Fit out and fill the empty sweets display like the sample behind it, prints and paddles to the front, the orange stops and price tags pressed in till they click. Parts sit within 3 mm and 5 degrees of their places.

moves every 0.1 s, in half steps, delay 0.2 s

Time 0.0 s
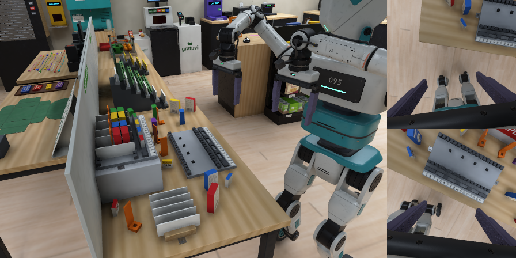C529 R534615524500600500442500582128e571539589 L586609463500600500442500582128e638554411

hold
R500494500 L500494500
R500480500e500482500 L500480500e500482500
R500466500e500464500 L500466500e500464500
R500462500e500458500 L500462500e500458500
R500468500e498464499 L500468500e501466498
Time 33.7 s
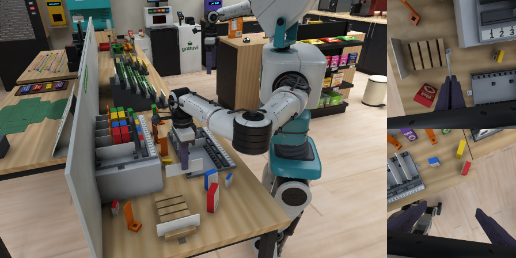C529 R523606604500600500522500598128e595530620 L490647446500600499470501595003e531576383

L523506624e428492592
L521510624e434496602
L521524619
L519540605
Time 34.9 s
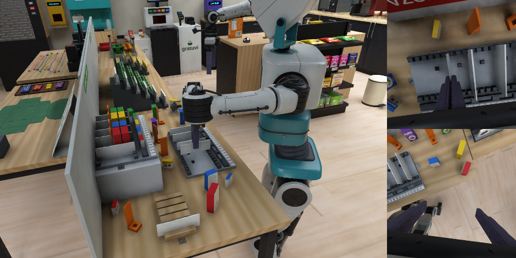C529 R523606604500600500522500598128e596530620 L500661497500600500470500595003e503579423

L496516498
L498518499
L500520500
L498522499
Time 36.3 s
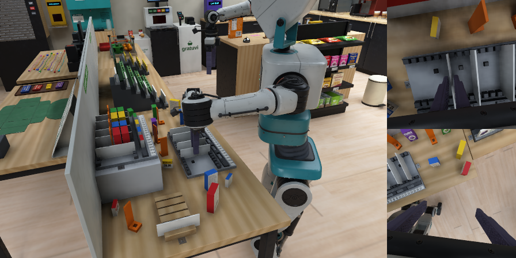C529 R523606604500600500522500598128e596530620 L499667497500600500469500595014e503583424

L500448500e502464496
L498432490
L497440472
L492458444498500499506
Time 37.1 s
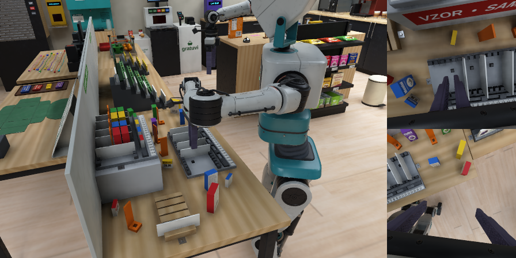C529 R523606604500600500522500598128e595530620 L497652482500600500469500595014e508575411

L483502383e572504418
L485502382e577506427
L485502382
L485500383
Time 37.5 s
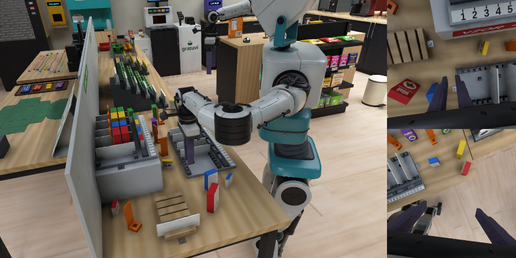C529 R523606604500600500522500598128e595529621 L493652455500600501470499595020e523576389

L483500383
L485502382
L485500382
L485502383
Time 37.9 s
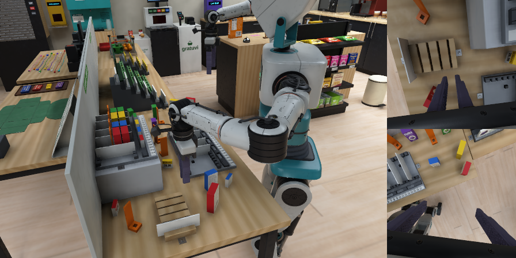C529 R523606604500600500522500598128e596530620 L490652429500600501469499595020e541579376

L484506385
L487516402
L490530430
L494530460
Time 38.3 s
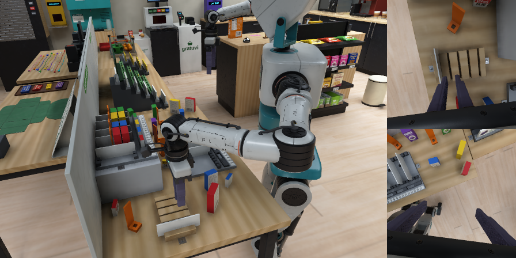C529 R523606604500600500522500598128e595530620 L487653403500600501469499595020e553581371

L498516486
hold
hold
hold
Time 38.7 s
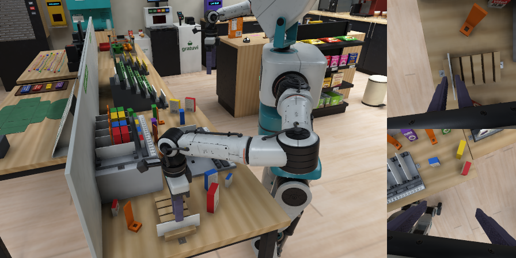C529 R523606604500600500522500598128e595530620 L486658396500600500469500595020e556582370

hold
L500522500
L499544502
L499546502
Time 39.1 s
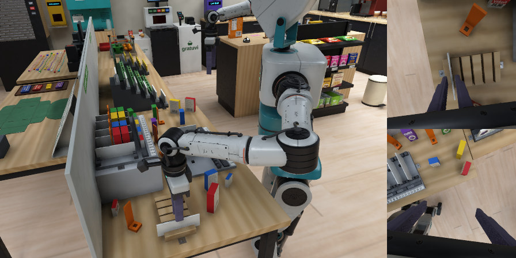C529 R523606604500600500522500598128e595530620 L486658396500600500469500595020e556582370

L500536500500500500480
L501520498
hold
hold
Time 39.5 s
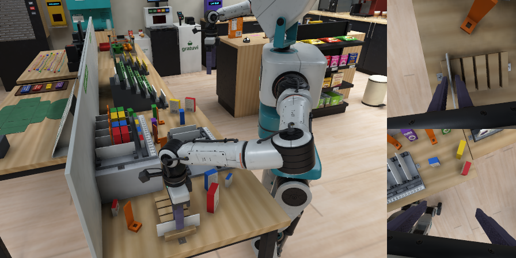C529 R523606604500600500522500598128e595530620 L486668396501600500470500595020e554582371

hold
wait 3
L499496502
L498472504
L498450514
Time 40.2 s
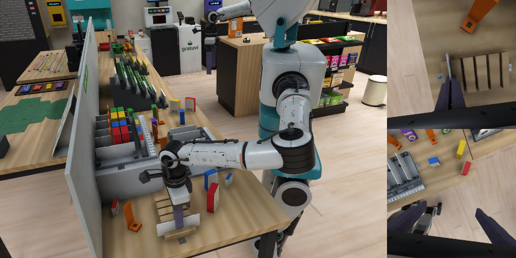C529 R523606604500600500522500598128e595530620 L486668396500600500470500595003e554582371

L495452550
L492466586
Re500500500 L491480612500500500500e442488522
L492492626e431484531
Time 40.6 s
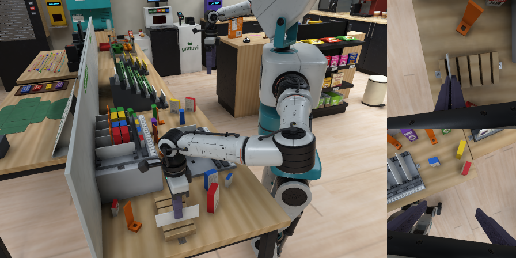C529 R523606604500600500522500598128e595530620 L485660401500600500469500595003e553582371

L497494628
L508496629
L522496626
L536496624
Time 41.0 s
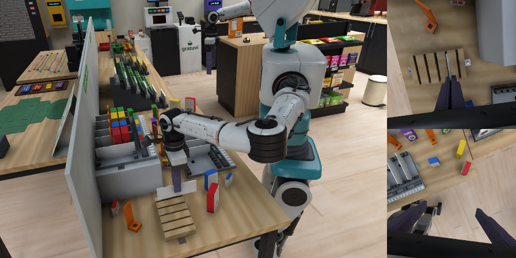C529 R523606604500600500522500598128e595530620 L484657428500600499469501595003e538579378

L550496617e443486549
L559496612
L563498608
L562506600
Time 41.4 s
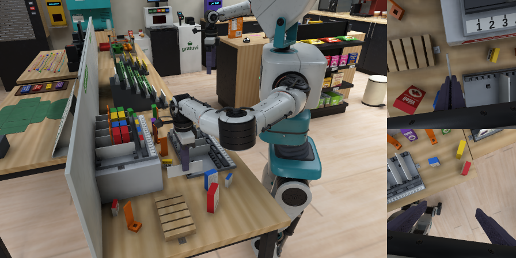C529 R523606604500600500522500598128e595530620 L491656455500600499470501595003e524577388

L548524574
L529534544
L512526517
L503508503
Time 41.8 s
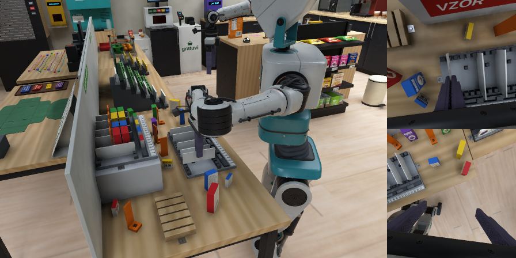C529 R523606604500600500522500598128e595530620 L504658476500600499470501595003e512577403

hold
hold
L496506498
L493512497
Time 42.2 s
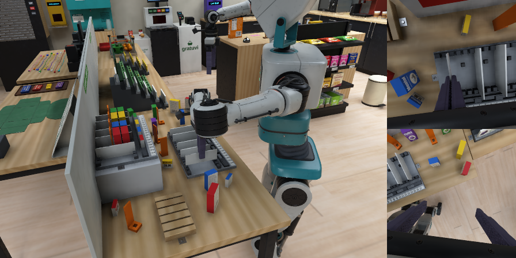C529 R523606604500600500522500598128e595530620 L506661478500600500469500595003e511579404

L495516498
L498520499e497504501
L500522500e497504503
L501526498e497510501
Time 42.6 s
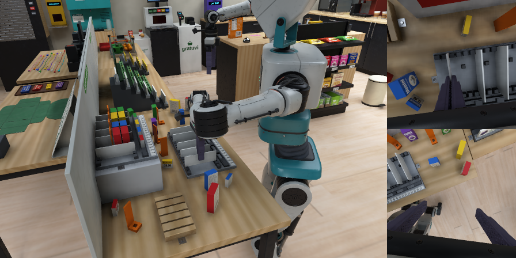C529 R523606604500600500522500598128e595530620 L505663478500600500469500595003e511580404

L501524498e501510498
hold
hold
hold
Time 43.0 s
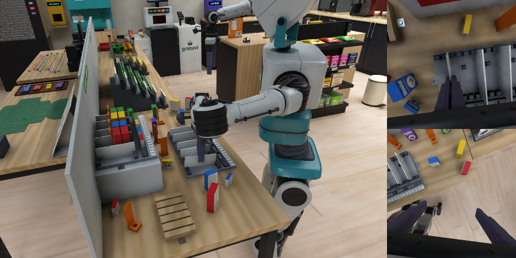C529 R523606604500600500522500598128e595530620 L505665478497600499470500595003e510580405

L498500499
L498486499
L498474499
L502468501
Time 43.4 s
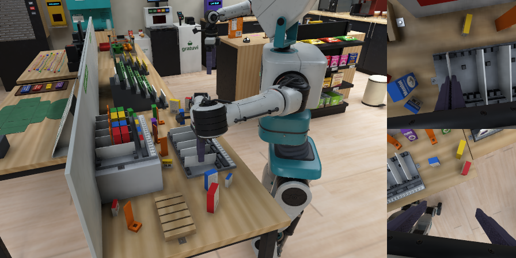C529 R523607604500600500522500598128e595530620 L505665478499600500470500595003e510580405

L502478501
hold
hold
hold
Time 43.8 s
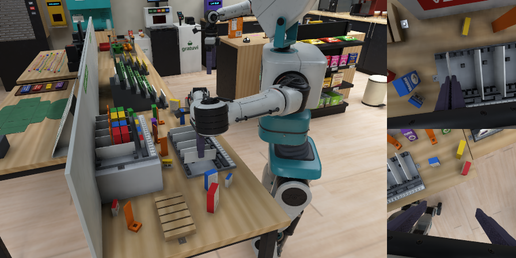C529 R523606604500600500522500598128e595530620 L505660478500600500469500595003e511578404

L504500502502500490500
L508500501506500483500
L506500501
hold
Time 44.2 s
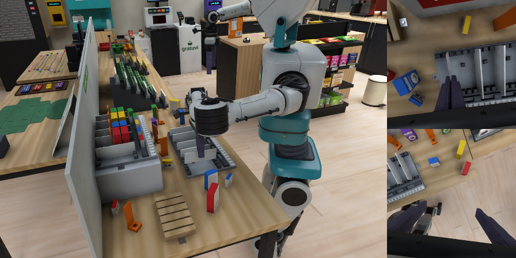C529 R523606604500600500522500598128e595530620 L505660478505600501469500595003e511578404

L502500501500500500500
hold
L498502499
L496512500
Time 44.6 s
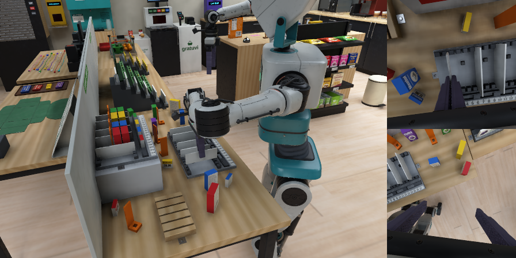C529 R523606604500600500522500598128e595530620 L506660478508600503469500595003e512579403

L496520500
L498514499
hold
hold
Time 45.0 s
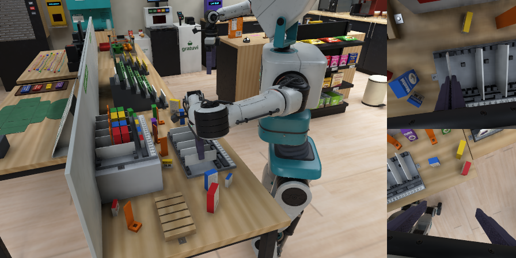C529 R523606604500600500522500598128e595530620 L505662478508600502469500595003e511580404

hold
L500502500
L500506500
L500510500
L500510500
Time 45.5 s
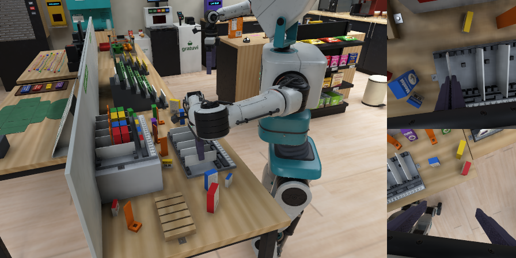C529 R523606604500600500522500598128e595530620 L505663478508600503469500595003e511580403

L498512499
L498516499
L498498499
hold
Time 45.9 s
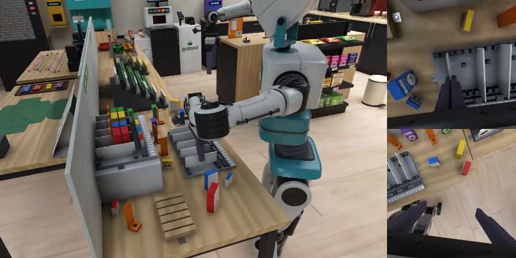C529 R523606604500600500522500598128e595530620 L506665478508600503470500595003e511581404

L498492499
L497498501499500502500
hold
hold
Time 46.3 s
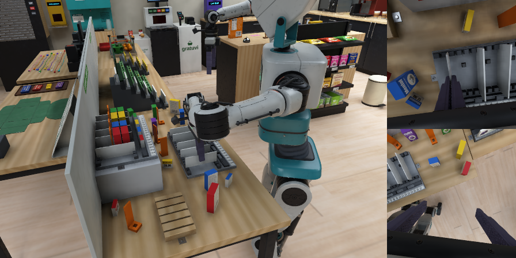C529 R523606604500600500522500598128e595530620 L506664478508600503469500595003e511581403

L495484498
L495472498
L498480499
hold
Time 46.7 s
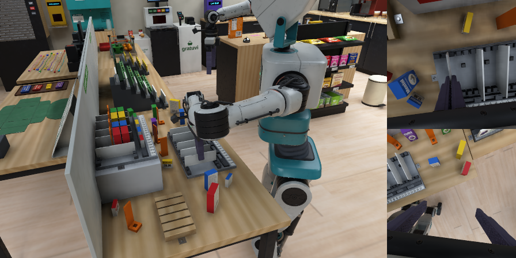C529 R523606604500600500522500598128e595530620 L505662478507600503469500595003e511580403

hold
L504510502
L508518501
L508514501
